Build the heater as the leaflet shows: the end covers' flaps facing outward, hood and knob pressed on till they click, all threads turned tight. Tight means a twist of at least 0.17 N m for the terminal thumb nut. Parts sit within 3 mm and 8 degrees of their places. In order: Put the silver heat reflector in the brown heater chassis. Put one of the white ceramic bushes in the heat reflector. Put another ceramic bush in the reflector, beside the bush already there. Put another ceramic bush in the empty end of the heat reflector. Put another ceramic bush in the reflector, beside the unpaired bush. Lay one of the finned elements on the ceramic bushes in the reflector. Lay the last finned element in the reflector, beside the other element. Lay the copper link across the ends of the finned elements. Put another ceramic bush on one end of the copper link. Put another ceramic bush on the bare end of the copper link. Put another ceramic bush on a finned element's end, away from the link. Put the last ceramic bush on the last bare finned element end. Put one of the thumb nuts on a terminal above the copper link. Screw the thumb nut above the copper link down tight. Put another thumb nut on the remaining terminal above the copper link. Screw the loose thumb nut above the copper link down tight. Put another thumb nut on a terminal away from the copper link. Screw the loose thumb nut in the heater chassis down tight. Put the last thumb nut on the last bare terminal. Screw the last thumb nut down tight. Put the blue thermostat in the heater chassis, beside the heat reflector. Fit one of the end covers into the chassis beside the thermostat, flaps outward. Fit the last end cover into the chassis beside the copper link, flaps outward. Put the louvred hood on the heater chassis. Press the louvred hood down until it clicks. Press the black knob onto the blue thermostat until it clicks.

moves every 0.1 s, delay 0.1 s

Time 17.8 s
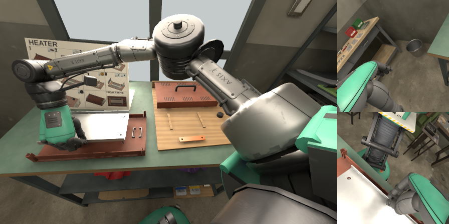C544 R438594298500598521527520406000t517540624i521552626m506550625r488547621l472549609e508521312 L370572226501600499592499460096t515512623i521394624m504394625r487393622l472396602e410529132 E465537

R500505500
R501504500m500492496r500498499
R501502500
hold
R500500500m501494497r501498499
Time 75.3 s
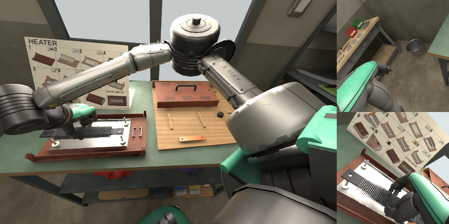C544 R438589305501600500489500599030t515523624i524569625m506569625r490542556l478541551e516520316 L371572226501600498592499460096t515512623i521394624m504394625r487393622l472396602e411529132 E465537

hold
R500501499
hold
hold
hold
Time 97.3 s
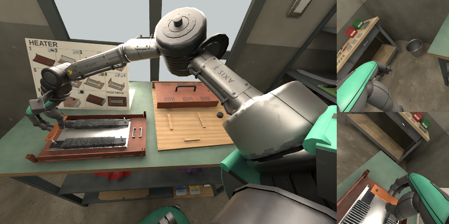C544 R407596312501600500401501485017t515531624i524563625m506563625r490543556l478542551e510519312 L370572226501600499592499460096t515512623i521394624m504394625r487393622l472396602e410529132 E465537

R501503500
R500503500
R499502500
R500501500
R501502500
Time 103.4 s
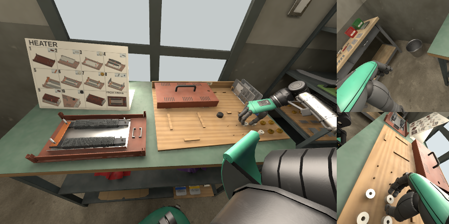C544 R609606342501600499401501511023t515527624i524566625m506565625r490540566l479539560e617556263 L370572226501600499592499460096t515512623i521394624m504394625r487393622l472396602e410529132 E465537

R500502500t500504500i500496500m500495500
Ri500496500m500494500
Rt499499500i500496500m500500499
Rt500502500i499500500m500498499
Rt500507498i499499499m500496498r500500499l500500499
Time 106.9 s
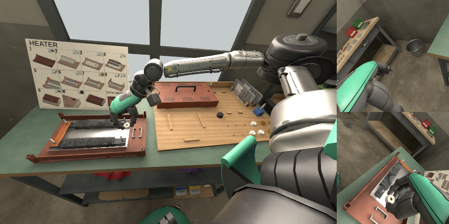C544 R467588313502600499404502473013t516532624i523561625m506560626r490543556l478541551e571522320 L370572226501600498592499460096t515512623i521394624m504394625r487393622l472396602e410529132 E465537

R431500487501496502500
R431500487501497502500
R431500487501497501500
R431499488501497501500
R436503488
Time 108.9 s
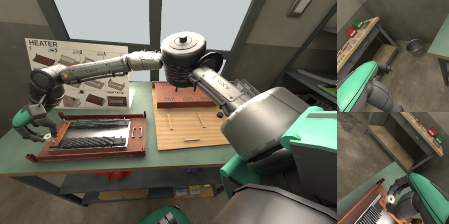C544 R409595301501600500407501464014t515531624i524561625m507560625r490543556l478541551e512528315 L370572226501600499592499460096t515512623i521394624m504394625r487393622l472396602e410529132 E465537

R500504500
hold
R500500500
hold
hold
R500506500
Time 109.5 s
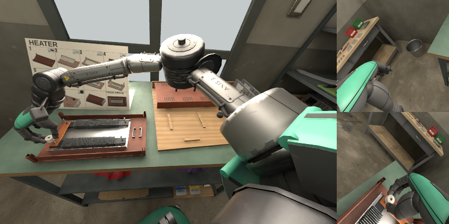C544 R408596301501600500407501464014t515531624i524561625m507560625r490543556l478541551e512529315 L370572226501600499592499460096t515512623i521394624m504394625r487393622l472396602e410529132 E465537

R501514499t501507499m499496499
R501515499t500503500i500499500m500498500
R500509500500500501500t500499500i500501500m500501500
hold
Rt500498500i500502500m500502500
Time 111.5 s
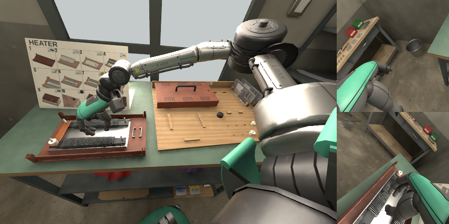C544 R450589307499600500405499469026t515526624i524568625m507567626r490540566l478540559e553519323 L370572226501600499592499460096t515512623i521394624m504394625r487393622l472396602e410529132 E465537

R569500509500505499500e571512480 Le500497501
R569501509500505499500
R568502509499506499500
R567500509499506499500
R568500508500506498500
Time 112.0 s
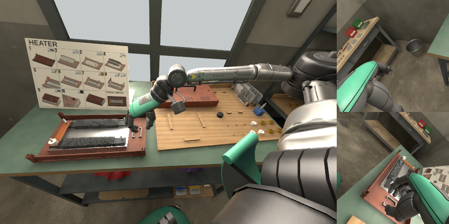C544 R488589312499600500402499480026t515526624i524568625m507567626r490540566l479539560e591528310 L370572226501600499592499460096t515512623i521394624m504394625r487393622l472396602e411528132 E465537

R568500508500506498500
R568500509499507498500e538540436
R569501509499507498500e527540434
R568501509499506499500e518533437 Le499503500
R568501509500506499500e510523443
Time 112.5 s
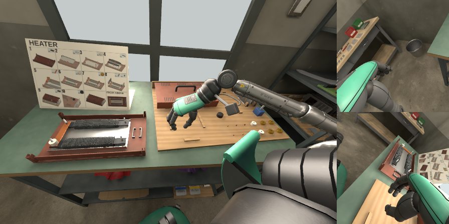C544 R523589317499600500400499492026t515526624i524568625m507567626r490540566l479539560e615549278 L370572226501600499592499460096t515512623i521394624m504394625r487393622l472396602e410528132 E465537

R569501510500506498500e505517451
R569500509499506498500e501513459
R569500509499505499500e499509467
R569501509499505499500e499505474
R569501509499505499500e499502482
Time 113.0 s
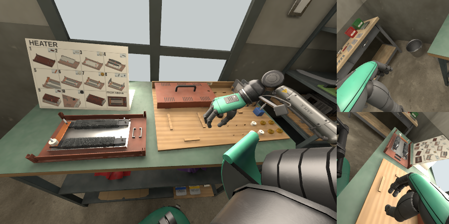C544 R559589322499600500400499502026t515526624i524568625m507567626r490540566l479539560e617559253 L370572226501600499592499460096t515512623i521394624m504394625r487393622l472396602e410529132 E465537

R569500510500504498500e500499488
R568500510500504498500e501496495
R568504509499503499500e504487499
R568507509499503499500e505484503
R560516508
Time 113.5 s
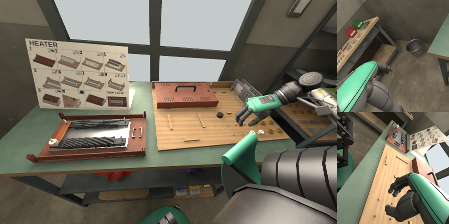C544 R594590327500600500400500509026t515526624i524568625m507567626r490540566l479539560e617558247 L370572226501600499592499460096t515512623i521394624m504394625r487393622l472396602e410529133 E465537

R546526506
R528522503
R512510501
R503502500
hold
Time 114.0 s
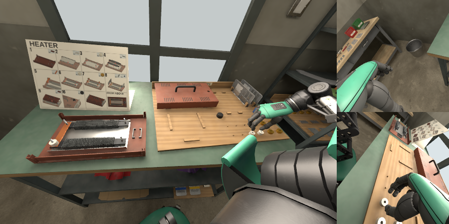C544 R610599329500600499401500510026t515526624i524568625m507567626r490540566l479539560e618555250 L370573226501600499592499460096t515512623i521394624m504394625r487393622l472396602e410529132 E465537

hold
R501505501
R501511501501501500500
R500516500e498507497
R500518500t500501500m500498499e498508500
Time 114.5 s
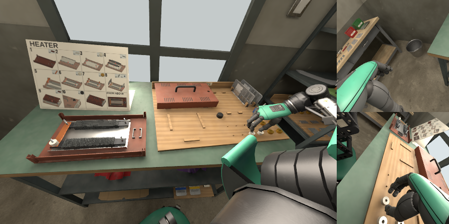C544 R610602329501600500401501511026t515526624i524568625m507567626r490540566l479539560e618555250 L370573226501600499592499460096t515512623i521394624m504394625r487393622l472396602e410529132 E465537

R500515500t500505500i500496500m500494499
R500509500
R500504500t500505500m500495500
R500502500t500504500i500496500m500496500
Rt500499500i500496500m500501500
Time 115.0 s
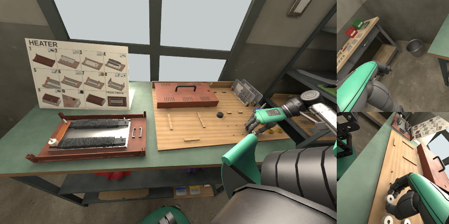C544 R611607329501600500401501511017t515530625i524564625m507562625r490540566l479539560e618557249 L370572226501600499592499460096t515512623i521394624m504394625r487393622l472396602e410529132 E465537

hold
Rt500502499i499500500m500499500
Rt501508498i499499499m499496499l500500499
Rt501509498i499498499r500500497l500500497
R500496500t501507499
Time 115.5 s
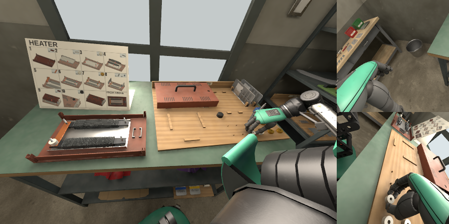C544 R611607329501600500401501511015t515531624i524562625m506561625r490540566l479539559e618557249 L370572226501600499592499460096t515512623i521394624m504394625r487393622l472396602e410529132 E465537

R500490500i499496499m500496499r500500497
R500488500t500507498r500500497l501501497
R499489500r500500497
R489481500t500508498e500499497
R475467499m500496498r500500497l500500498e501496496
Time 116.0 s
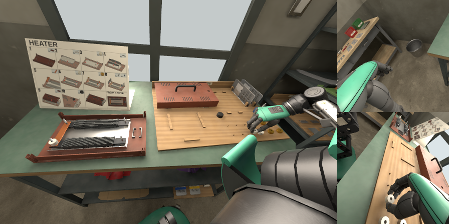C544 R610602329501600500401501511014t515532624i523562625m506560625r490540561l479540555e618556249 L370572226501600499592499460096t515512623i521394624m504394625r487393622l472396602e410529132 E465537

R457465499l500500498e501496497
R442474499499499500500t501509498i500495499r500501497e500500500
R434484499t501510497m500495498l500501498e500501502
R432491498500498501500t501511497e500500508
R431496498500498501500r499501499e500500513
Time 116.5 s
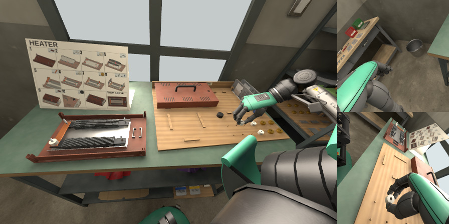C544 R584589329502600500401502510014t515532624i524562625m506560625r490540557l479540552e618555249 L370572226501600499592499460096t515512623i521394624m504394625r487393622l472396602e410529132 E465537

R431498499500498501500i498495498l500501499e501497518
R431499499500498501500r499501499e500495526
R431500498500498501500e499494531
R430500498501497501500e497491538
R430500499501497501500r500502499e494484546
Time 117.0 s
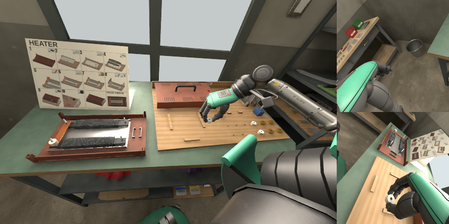C544 R548588327502600499400502506014t515533624i523562625m506560625r490541556l478542551e619553260 L370572226501600499592499460096t515512623i521394624m504394625r487393622l472396602e410529132 E465537

R431500499500497501500e490481551
R431500498500497501500e484477555
R431500499501497501500e476474558
R430500499501497501500
R430500499501497501500
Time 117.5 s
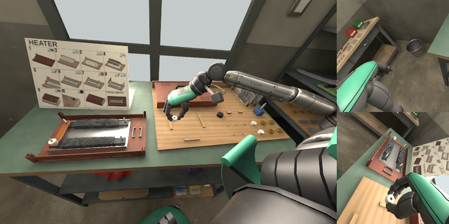C544 R512588326502600500400502500014t515533624i523562625m506560625r490543556l478542551e611541288 L370572226501600499592499460096t515512623i521394624m504394625r487393622l472396602e410529132 E465537

R430500498500497501500
R431500499501497502500e443471548
R431500499501498502500
R431499500501498501500
R430500499501498501500
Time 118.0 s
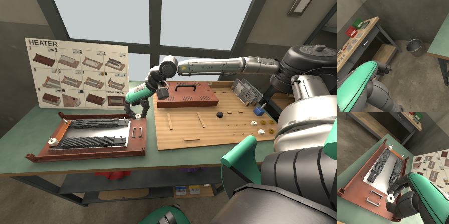C544 R476588325501600500400501494014t515533624i523562625m506560625r490543556l478542551e585526314 L370572226501600499592499460096t515512623i521394624m504394625r487393622l472396602e410529132 E465537

R430499500501498501500e430487519
R430500500501498501500t500510497i500495499e430487511
R430499499501498501500
R430500499
R430501499501499501500
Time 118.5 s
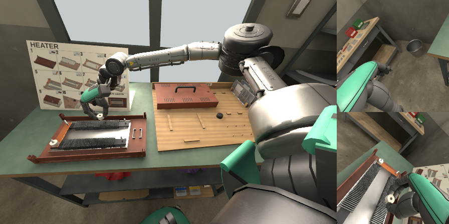C544 R439589324502600500401502490013t514533624i524562625m506560625r490543556l478542551e548521324 L370573226501600499592499460096t515512623i521394624m504394625r487393622l472396602e410529133 E465537

R430500500501499502500
R437504500501499502500
R447509500
R465510500
R485509501
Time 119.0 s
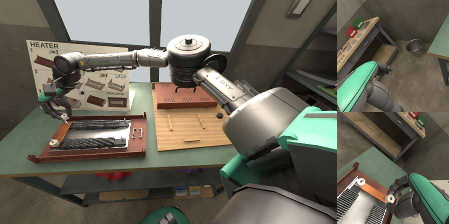C544 R408592323501600499401501488013t514533624i524562625m506560625r490543556l478542551e515529317 L370573226501600498592499460096t515512623i521394624m504394625r487393622l472396602e410529133 E465537

R497505503
hold
hold
R500500500
hold
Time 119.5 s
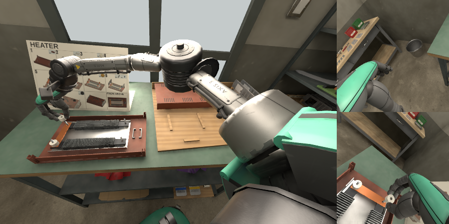C544 R406594324500600500401500489013t514533624i524562625m506560625r490543556l478542551e511531315 L370573226501600499592499460096t515512623i521394624m504394625r487393622l472396602e410529133 E465537

hold
R500500500
R500502500
R500504500
R500505500
R500506500
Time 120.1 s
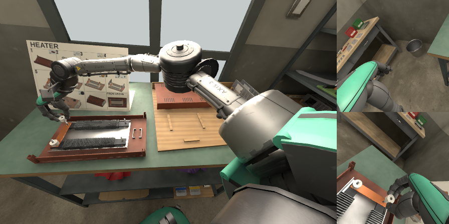C544 R406595324500600500401500489013t514533624i524562625m506560625r490543556l478542551e511532315 L370573226501600499592499460096t515512623i521394624m504394625r487393622l472396602e410529133 E465537

R500506500
hold
R500501500
hold
Rt502510497m500494497
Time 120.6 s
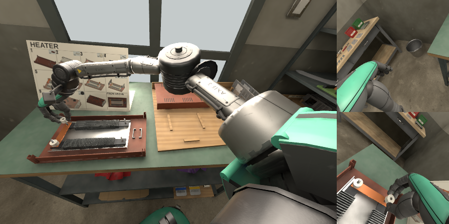C544 R406597324500600501401500489013t514533624i524562625m506560625r490543556l478542551e511533315 L370573226501600499592499460096t515512623i521394624m504394625r487393622l472396602e410529133 E465537

R500501500
R500508500
R501516500499500501500t501508498i499496499m500496499
R501514501t500503499i499499499m500498499
R501507501t499500500i500501500m500501500
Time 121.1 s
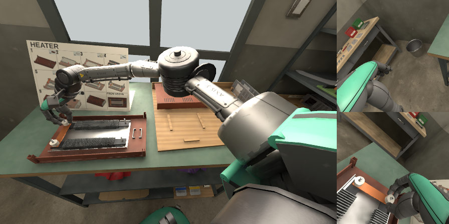C544 R406602324500600500401500489014t514532624i524562625m506560625r490543556l478542551e511535315 L370573226501600499592499460096t515512623i521394624m504394625r487393622l472396602e410529133 E465537

R500502500t500499500i500501500m500501500
Rt500498500i500502500m500502500
Rt500498500i500503500m500503500
Rt500496500i500504500m500504500
Rt500497500m500504500
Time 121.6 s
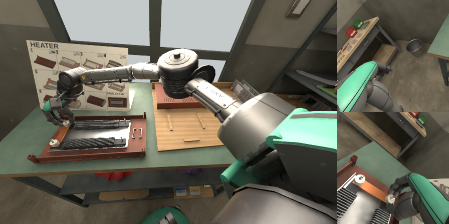C544 R406603324499600500401499489019t514530624i524565625m506563625r490543556l478542551e511536315 L370573226501600499592499460096t515512623i521394624m504394625r487393622l472396602e410529133 E465537

R500497500i500501500r500499502l500499501
R500483499t501499500r500498506l501498505
R502468500t501499500i500501500m500502500r500498505l500498504
R519468507r500498507l501498504
R539479515l500499505
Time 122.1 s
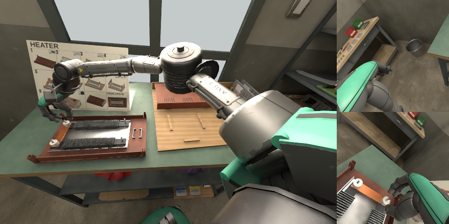C544 R407594324499600500401499489025t515527624i524567625m506567625r490541561l478540555e512532316 L370573226501600499592499460096t515512623i521394624m504394625r487393622l472396602e410529133 E465537

R555490522500501500500t500499500r500500505l501500504
R563497524499502500500r500500502
R565500524499503500500r500500501
R565500524500503499500
R565500522500503499500
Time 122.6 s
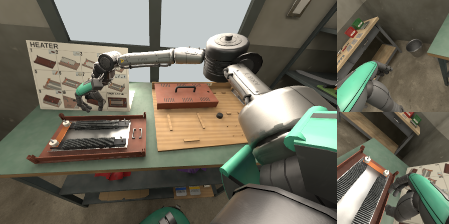C544 R436591335498600500400498492027t515526624i524568625m506568625r490540566l479539559e539527324 L370573226501600499592499460096t515512623i521394624m504394625r487393622l472396602e410529132 E465537

R566501521499504499500
R567501521499504499500
R567501520499505499500
R567501518499505499500
R567501516500505499500
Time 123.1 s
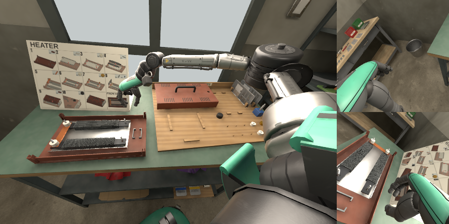C544 R470591346499600500400499500027t515526624i524568625m506568625r490540566l479539559e570529321 L370573226501600499592499460096t515512623i521394624m504394625r487393622l472396602e410529133 E465537

R568500514500506499500
R569500512500506499500
R569500511499506499500
R569501510499506499500
R569501507500506499500e536515463
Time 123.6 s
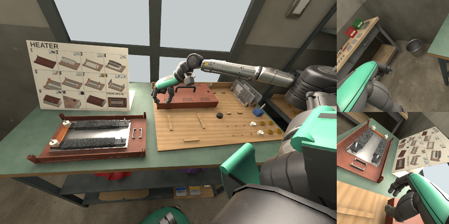C544 R505590353499600500401499511027t515526624i524568625m506568625r490540566l479539559e596534307 L370573226501600499592499460096t515512623i521394624m504394625r487393622l472396602e410529133 E465537

R569501504500506499500e531517460
R569500502499506499500e526519459
R569499502499506499500e522515462
R570500499499506499500e518515462
R570502496499506499500e515513463
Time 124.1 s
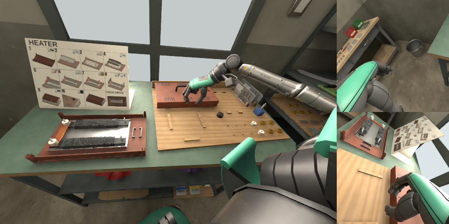C544 R541589355499600500402499522027t515526624i524568625m506568625r490540566l479539559e612541286 L370572226501600499592499460096t515512623i521394624m504394625r487393622l472396602e410529132 E465537

R569501495500506499500e512512464
R570501494500505499500e509510467
R570500492499504499500e506510471
R569500491499504499500e504507477
R569501490499504499500e503504480
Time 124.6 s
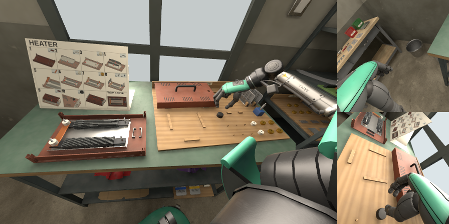C544 R577589351499600500405499530027t515526624i524568625m506568625r490540566l479539559e618548267 L370572226501600499592499460096t515512623i521394624m504394625r487393622l472396602e410529132 E465537

R569501489500504499500e502504484
R569504488500503499500e501503487
R567509488e501499495
R557517490499501499500e500499499
R543525492e499502501
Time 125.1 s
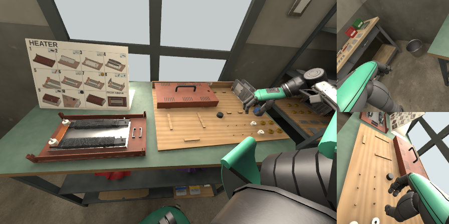C544 R611592346499600500407499535027t515526624i524568625m506568625r490540566l479539559e619550260 L370572226501600499592499460096t515512623i521394624m504394625r487393622l472396602e410529132 E465537

R525520495
R510509498
hold
hold
R500506501500501499500
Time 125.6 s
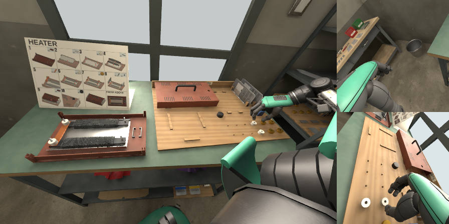C544 R620598344500600499407500536027t515526624i524568625m506568625r490540566l479539559e619550260 L370572226501600499592499460096t515512623i521394624m504394625r487393622l472396602e410529132 E465537

R500513501
R500517501
R500517500t500503500i499498500m500498500
R500513500t500505500i499496500m500495500
R500507499i500496500
